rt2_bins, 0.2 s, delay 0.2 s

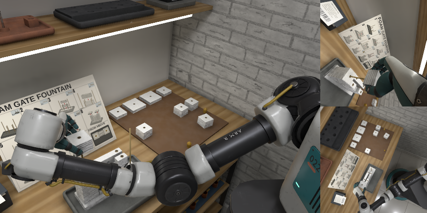R 557 -281 1071, -44 -34 -83, 63 -78 -2, 49, tips 15 13 124, 21 77 125, 4 77 126, -12 77 121, -27 72 109. Base. Camera 379 262 1575, -9 -82 -56, -100 7 6

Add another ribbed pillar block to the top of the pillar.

0 128 128 123 128 128 128 166 128 128 128 128 128 128 128 128 128 128 128 128 128 128 128 128 128 128
